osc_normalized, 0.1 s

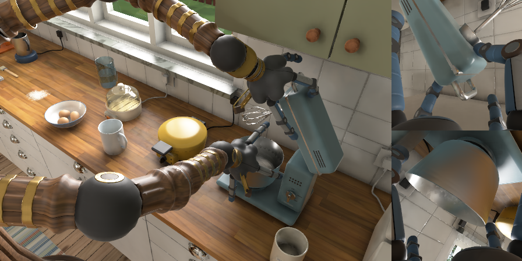R 927 110 1037, 51 51 -69, -71 70 0, 195, tips 0 -109 179, 144 0 159, 0 109 179, -142 0 160. L 1010 62 1342, 77 19 -61, -59 58 -56, 76, tips 0 52 180, 116 0 177, 2 -43 178, -116 0 177. Camera 631 -634 1850, 10 75 -65, 99 -14 0

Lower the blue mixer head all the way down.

[-0.104, -0.104, 0.000, 0.000, 0.000, 0.000, -1.00, 0.000, 0.000, 0.000, 0.000, 0.000, 0.000, 0.000, 0.000, 0.000, -0.007, 0.000, -0.003, 0.000, 0.004, 0.000, 0.000, 0.000, 0.000, 0.37, 0.000, 0.000, 0.000, 0.000, 0.000, 0.000, 0.000, 0.000, 0.000, 0.000, 0.000, 0.000]
